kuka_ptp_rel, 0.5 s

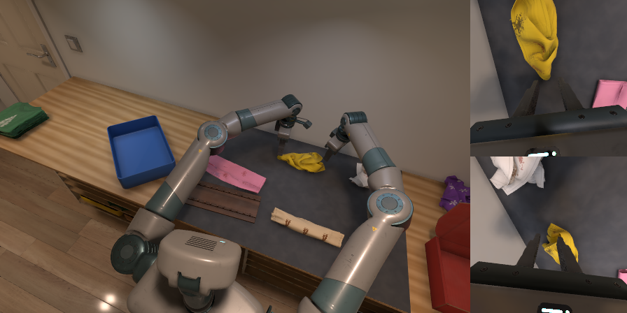R joints 114 16 -112 54 -68 76 -33, 831 -149 1018, 27 8 -96, -89 40 -21, 40. L joints 108 4 -107 44 110 -89 -42, 793 61 979, 8 0 -100, -98 -19 -8, 45. Torso joints 571. Base. Camera -41 -122 1820, 60 30 -74, 49 -87 3

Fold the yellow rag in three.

R: PTP_REL {A1 -0.62, A2 0.92, A3 1.68, A4 -1.74, A5 5.24, A6 0.61, A7 15.96}
L: PTP_REL {A1 -2.86, A2 -5.36, A3 -0.03, A4 -13.14, A5 0.26, A6 -3.28, A7 -0.78}
L: GRIP(49.3)
